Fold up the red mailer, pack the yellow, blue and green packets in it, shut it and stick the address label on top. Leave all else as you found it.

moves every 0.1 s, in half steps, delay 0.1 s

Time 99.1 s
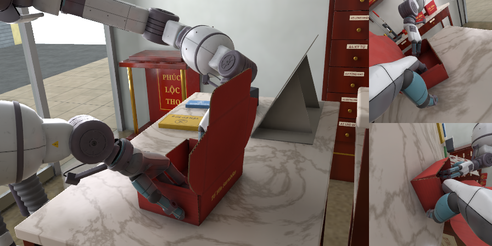C521 R493610417556576469541507591003t521551652i529575654m507572652e354537363 L515611476499600499550501587055t522475653i530400655m506400654e478535592

Rt500522490i500489496m500485493 L497500495t499497500
Rt499519492i500491497m500488494 Lt500497500
Rt499516493i500492497m500489495 L497502497t500497500
Ri500493498 L497502495t500497500e503494497
L495502495t500497500
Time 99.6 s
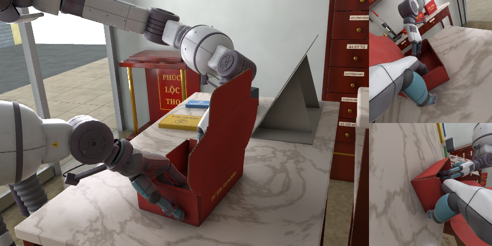C521 R493610417556576468542507591003t521550652i529575654m506572651e354537363 L514611474500600500550500587050t521470653i530400655m506400654e479534591

L497500495t500497500
Rt499518493i500492497m501489495 L497502495t500497500
Rt500520492i500491497m501488494 L497502495t500497500
Rt499517494i500493498m501490496 L499502498t500497500
Lt500497500
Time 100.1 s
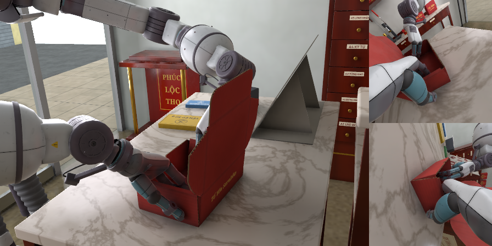C521 R493610417556576468542507591003t521549652i529575654m506572651e354537363 L513611472500600500550500587045t522466653i530400655m506400654e479534590

L501502502
Lt500498500
L501500502t500497500
L501500502
Lt499497500
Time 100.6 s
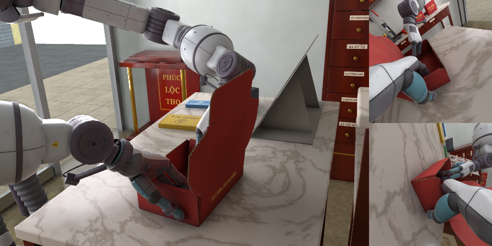C521 R493610417556576468542507591003t521549653i529575654m506572652e354537363 L513611472500600500550500587042t522462653i530400655m506400654e479534590

L501502502t499497500
L501500502
L501500504t500497500
L503500505t500497500
Lt500497500
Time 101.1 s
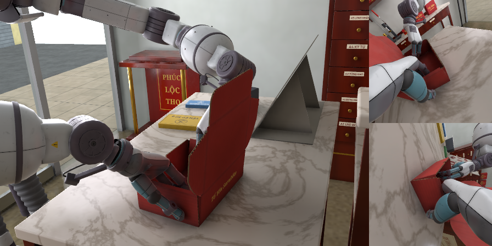C521 R493610417556576468542507591003t521549653i529575654m506572652e354537363 L514611473500600500550500587038t521458653i530400655m506400655e479534590

L501500502t500497500
L501500504t500497500
L503500505t500497500
Lt500497500
L501500502t500497500
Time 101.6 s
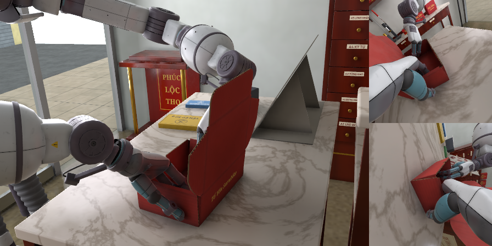C521 R493610417556576468542507591003t521549653i529575654m506572652e354537363 L514611474500600500550500587033t522453653i530400655m506400655e479534591

L501500502t500497500m500501500
L501500502t500497500
Lt500500499i500501500
Rt500520492i500491497m500488494 Lt501492496i500507499m500504499
Rt500517493i500492497m500489495 Lt502482492i500515498m500508498
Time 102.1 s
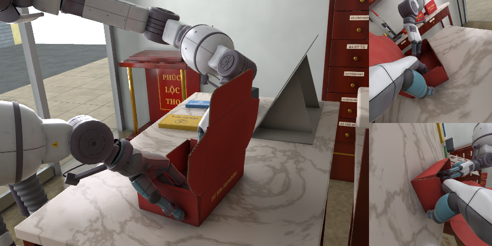C521 R493610417556576468542507591003t521549653i529575654m506572652e354537363 L515611475500600500550500587030t522450653i530400655m506399655e479534591

Lt503472487i500522497m501512498
hold
Li500517497m500507499
Rt501522492i500492498m501489495 Lt502481491i499513497m500506499
Rt501525490i500490497m501488494 Lt502482492i499513497
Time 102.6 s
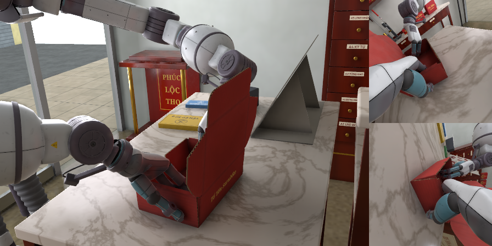C521 R493610417556576468542507591003t520548653i529574653m506570651e354537363 L515611475500600500550500587005t523437648i530413653m506410653e479534591

Rt502528488i500488496m501487493 Li499514497m500504499
Rt502529488 Lt502481491m500505499
Li500515496m500506498
Lt502480490i500516496
Lm500507498
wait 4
Lt501487494i500511498m500504499
Lt500497499i500503500m500501500
Lt500501500i500499500m500499500
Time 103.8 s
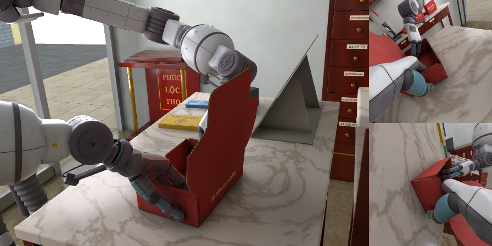C521 R493610417556576468542507591003t521549653i529574654m505570651e354537363 L515611475500600500550500587005t523437649i530413654m506411653e479534591

hold
L499500498t500500499i500499499
Lt500499499i500499500m500499500
Lt500502499i500496500m500496500
Lt500514501i500492501m500492501
Rm501486492 Lt499526502i500491501m500491501
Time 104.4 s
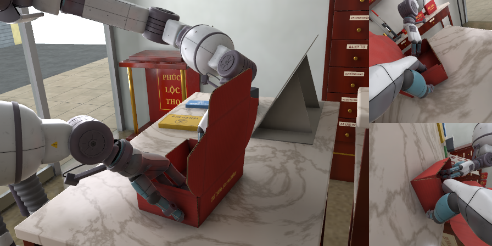C521 R493610417556576468542507591003t521549653i529574654m505570651e354537363 L515611475500600500550500587013t522442650i530409654m506408653e479534591

Rt501525490i500491497m501487493 Lt499529503
Rt502527488i500489496m502486492 Li500498500m500498500
Rt502528488 Li500501500m500501500
Lt500503501i500502500m500502500
Rt501524490i500491497m500488493 Li500502500m500503500
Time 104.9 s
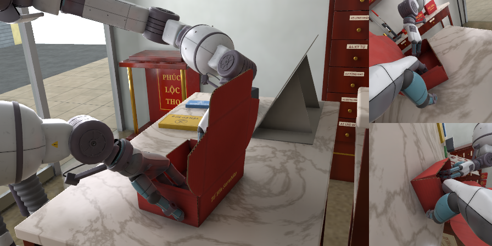C521 R493610417556576468542507591003t521549653i529574654m507571651e354537363 L515611475500600500550500587050t521472653i530402655m506401654e479534591

Rt500518493i500494498m500491496 Li500502500
Li500503500m500503500
Li500503500m500503500
Rt500519492m500490495 Li500503500m500503500
Rt500518493 Li500503500m500503500
Rt500519493i500493498 Li500503500
Li500503500m500503500
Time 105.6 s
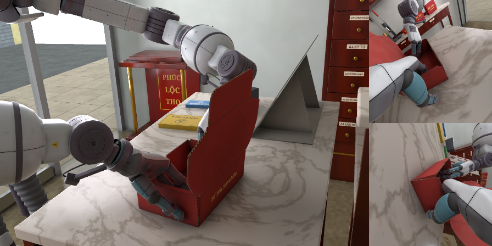C521 R493610417556576468542507591003t521549652i530574654m506571651e354537363 L515611475500600500550500587045t521472653i530407655m506407654e479534591

Rt501523491i500491497m501488494 Li500503500m500503500
Rt501524490i500489496 Lm500503500
Rt500519493i500493498m501490496
Rt500521492i500492498m501489495
Rt500518493i500494498m501490496
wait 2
L493498488
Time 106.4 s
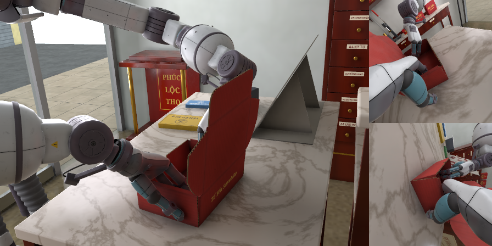C521 R493610417556576468542507591003t521549653i530574654m506571652e354537363 L515611475500600500550500587041t521472654i529411655m506411654e479534591

Rt500514495i500496499m501493497 L486496475499502498500
Rt500512496i500497499m501495498 L494496478491502487500
Rt500510497i500498499m500496499 L505498489486500475500
Rt500508497i500498499m500496499 L511502497483500471500e492498543
Rt500509497 L511502497479500469500e490500543
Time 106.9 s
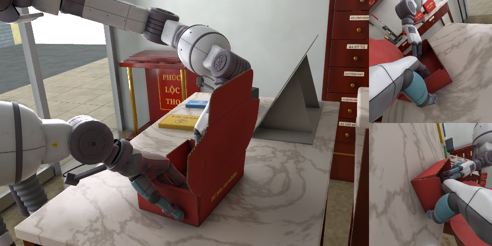C521 R493610417556576469542507591004t521549653i530575654m506572652e354537363 L514611470509599495550500586041t521472653i529411655m506411654e478535593

Rt500507498i500499500m500497500 L513502497479502469500
Rt500508497m500497499 L512500495481502470500
Rt500507498m500498500 L512504495481500470500
L512504493479500469500
Rt500508498i500498499m501497499 L512504495479502469500
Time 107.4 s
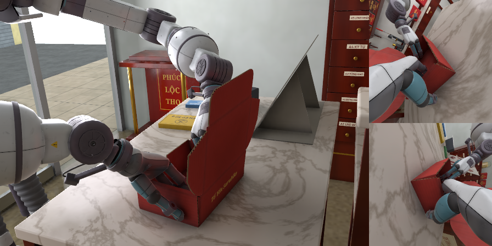C521 R493610417556576469542507591005t521548653i530576654m506572653e354537363 L519611468539589477551500586041t521472653i529411655m506411654e474537605

Rt500509497 L512504495481502470500
Ri500497499m500496498 L514506495481500470500
R500502500501502498500 L512506495481500470500e484516521
R499502502500506492500 L505508497487502478500
R499502502500512485500t501509497 L502506499493502488500
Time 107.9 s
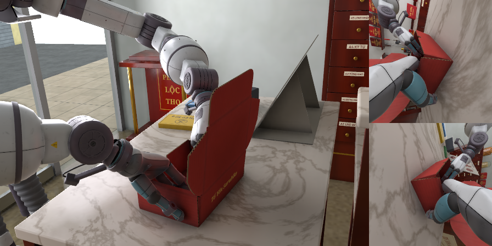C521 R493610417557576468543506590005t521549653i530576654m505572653e352539363 L523611466561570463552500585041t521472653i529411655m506411654e469542610

R499502502499514481500 L499510502494500492500
R497502503498514479500 L499510502492498490500
R498506501497508482500 L498514501493500488500
R499510502494502486500 L497522503492500485500
R502514501492500485500 L499528504490500483500
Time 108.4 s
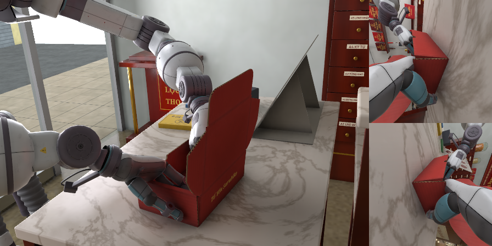C521 R492611417564567462552500586005t520549653i530575654m505574653e345549367 L523611465566564459552501585041t521472654i529411655m506411654e468544612

R500520500490500485500 L498536506489500480500
R500528500486500482500t502510497i500497499m501497500 L500540506487500478500
R501534498485498479500 L504546507488502476500
R503538497484498477500 L509546506488502476500
R503542497482496474500 L511544507i501500500
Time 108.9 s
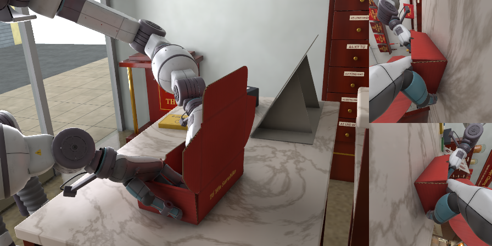C521 R492610418567561458553499585005t519548653i530574653m506574654e342554370 L521611465569559458551500586040t521472653i529412655m506411654e465548612

R501544498486496475500m500496498
Ri499496499
L511542507485506477500i502501500
R508510494502500501500e500500500 L508510494502500501500i503502500
R510508494
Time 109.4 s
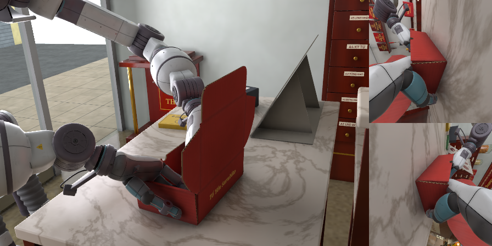C521 R491610417566557452555506584005t522552652i530578654m506577655e343554370 L521611466570559460550501587041t521472654i529411655m506411654e463551612

hold
Rt502509497i500495498 Li503501501
Ri500496499m500496499 L508506502496502491500
R504500499492498490500t501507498i500497499m500496499 Li502500501
Rt499503499i500499500m500499500 Li501500500
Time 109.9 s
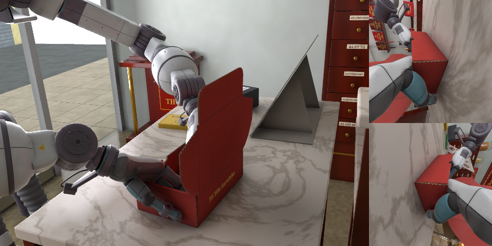C521 R492610416565560453555506584005t522550652i529576654m506576655e344553369 L522611464569561460550500587040t521472654i531413655m506411654e463551612

Rt498500500i499500500m500500499 L502512501
R500504500t498499500i500501500m500501500 Li500499500
R498504499i500501500 L499510502
Rt499499500i500501500m500501500 Li499499500
Rt500497500i500503500m500503500 Li498499500
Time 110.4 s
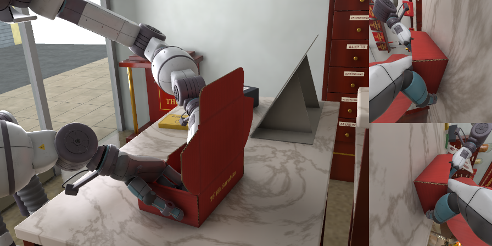C521 R493609416566558453555506584008t521548653i529577654m506577655e343554369 L522611464570560461549500587040t521472654i532412655m506411654e463551612

Rt500489499i500507500m500506499
Rt500485500i501510500m500509499 Li499500500
Rt500483501i501512501m500511500
Rt500496501i500502500m500501500
Rt501499500i500500501m500499500
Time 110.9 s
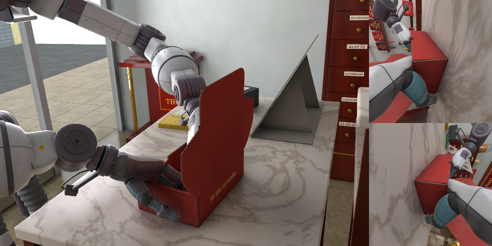C521 R493609416567558453555505584036t521532653i530589655m506588654e343554370 L522611465570560461549500587040t521472654i530412655m506411654e463551612

R500506500i500497500m500496500
Ri500498500m500498500
Rt500499500
Ri500497500
Ri500497500
R493490504 L493492504t500503500i500497500m500498501
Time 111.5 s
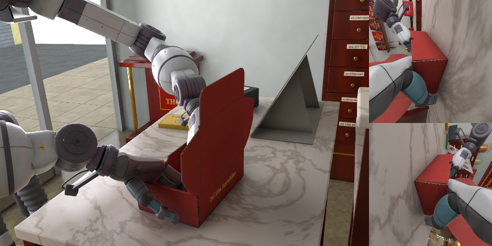C521 R493609416566558453554505584031t521533653i530585655m506584654e343554370 L522611465569561461549500587040t521472654i530412655m506411654e463551612

R480456513 L480456513t500506500i500494500m500494501
R469424521 L470422519t500510500i500491500m500491500
R464412525 L465412522t500511500i500490500m500489500
R460422518503500505500 L470422527503500505500t500512500i500489500m500489500
R456436500509500513500 L484434537506502514500t500512500i500489500m500489500
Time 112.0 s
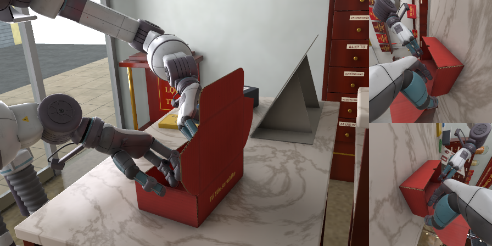C521 R484591421566559453554505584030t521533653i530583655m506584654e338546365 L515593470569561461550500587065t521484654i530400655m506399655e462545621

R458450480516498519500 L502448546513502522500t500512500i500489500m500489500
R460472466520498526500 L514470554517502528500t500511500i500489500m500489500
R460484458523498529500 L520482555520502532500t500511500i500489500m500489500
R460488456525498530500 L524486556520502532500t500511500i500489500m500489500
R462486456525500532500 L525486554520502532500t500511499i500489499m500489499
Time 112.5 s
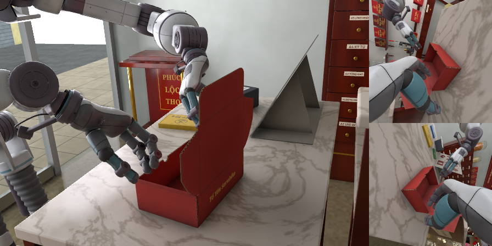C521 R473583413554576464552503585030t521533653i530583655m506584654e333530357 L517584483553579469551499586097t521501654i530383655m506384655e465532626

R462488456525500532500 L524486556522502533500t500511499i500493500m500489500
R471490463520500524500 L519488545517502528500i500494499m500491499
R484496481511500513500 L511494522508502515500t500505499i500496499m500495500
hold
R500500500501500502500 Li500496499
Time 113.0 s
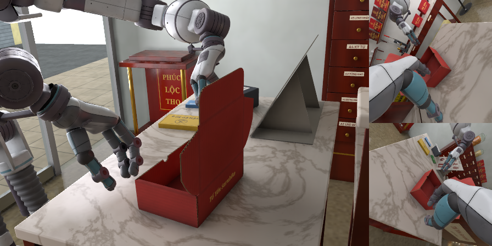C521 R466581406538590477551501586030t521533653i530583655m506584654e329520354 L520582494535591478553500585119t521514652i530374655m505370654e468526626

hold
hold
hold
hold
R502502499 L501502502
hold
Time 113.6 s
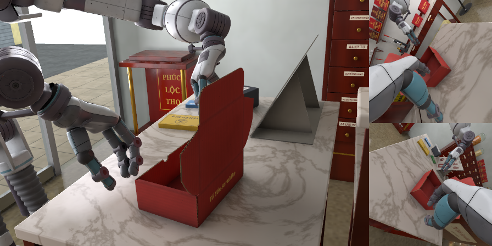C521 R466581406537590477551500586030t521533653i530583655m506584654e329520354 L520582494535591479553499585119t521514652i530370654m505370654e468526626

R502502501
hold
hold
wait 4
R497494489506500508500t500498500i500502500m500502500 L493504519499484504500
R495488480512502518500t500494500i500506500m500506500 L484506537498468506500
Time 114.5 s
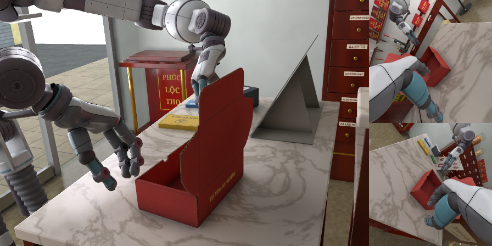C521 R466581406537590477551500586030t521533653i530583655m506584654e330521355 L520582494535591479553499585119t521514652i530370654m505370654e468526626

R494482478513502520500t500491500i500509500m500509500 L479504546498462508500
R495484482513502520500t500489500i500511500m500511500 L479506548496464507500
R497492487t500490500i500510500m500509500 L479506546496464507500
R499500496503500505500i500506500m500506500 L482506545498464508500e470478550
L482506545498464508500
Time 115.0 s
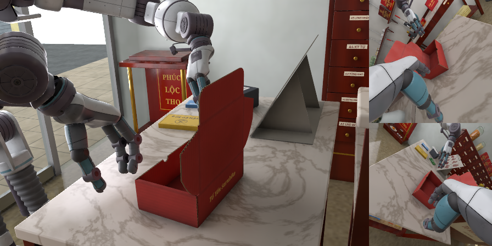C521 R464578401523596486552500585054t521521653i530595655m506596654e333519354 L515584506534593488522504597119t521514652i530370654m505370654e459523640

L482504545496464505500
R500500500 L479508546496464505500
L482506545498464508500
L483506545498464508500
L482506545498462506500
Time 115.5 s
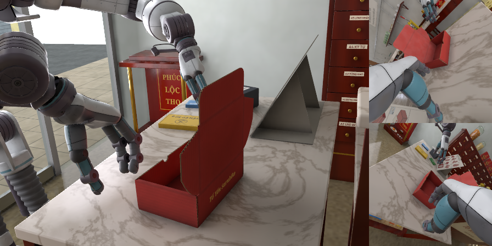C521 R464578401522597487552500586059t521518653i530598655m506598654e333519354 L510585519530595497487507599119t521514652i530370654m505370654e451519651

L482506545498462506500
L482504545496464505500
L482506545496464507500
L481508547498464508500
L483506545498464506500
